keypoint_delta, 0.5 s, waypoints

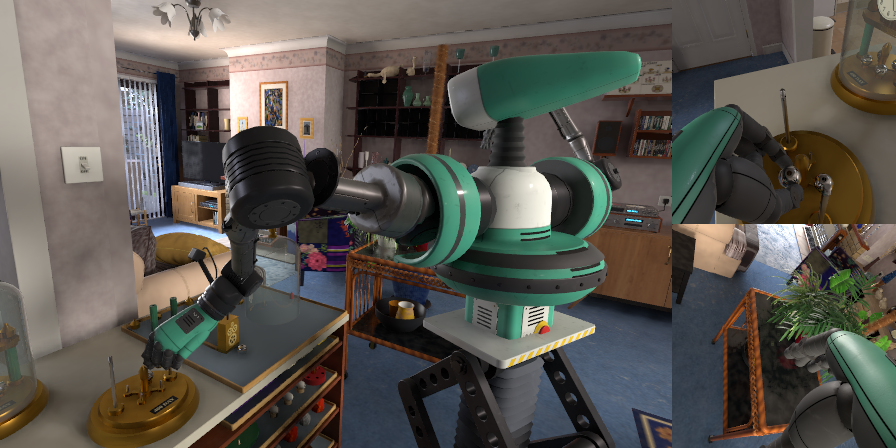R 535 0 1240, 1 100 1, -47 0 88, 96, tips 15 -12 123, 21 106 124, 4 106 125, -13 107 122, -28 104 102. L -319 420 628, -45 86 24, 48 1 88, 7, tips 15 -31 124, 15 -62 125, 7 -45 63, -10 -43 56, -22 -42 51. Base. Camera 1332, 1 22 97, 100 -4 0

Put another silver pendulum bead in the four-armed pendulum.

R500500500t500500500 L500527499499499496506500508t501488496i502512496m500500500r500500500l500500500 B500500500
